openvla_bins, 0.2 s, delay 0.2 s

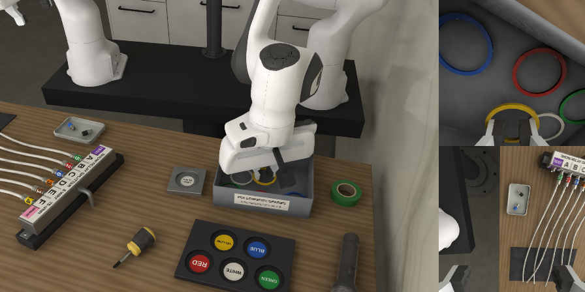R -395 -290 846, 15 78 61, -21 63 -75, 80. L 99 58 861, -1 76 65, -95 18 -24, 13. Camera 1423, 1 -76 -65

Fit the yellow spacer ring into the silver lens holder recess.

128 128 128 128 128 128 255 110 116 119 116 160 162 51
